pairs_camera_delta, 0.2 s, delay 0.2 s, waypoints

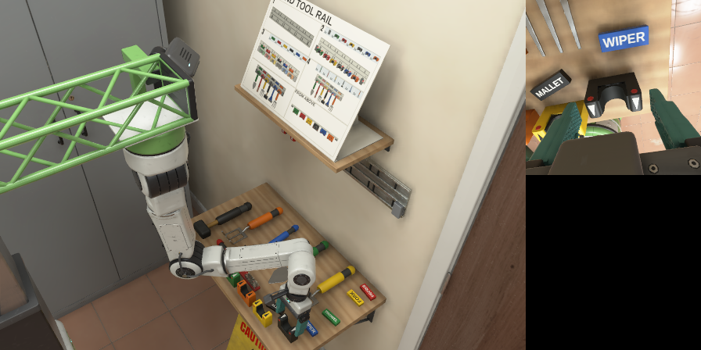R 81 434 1459, -11 79 61, 56 55 -61, 84. Base. Camera 1375, 0 -74 -68

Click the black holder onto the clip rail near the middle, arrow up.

position x=-2 y=+20 z=+15 rotation rx=+0.4 ry=+0.1 rz=-0.1 | base forward=+0 left=+0 turn_left=+0.0
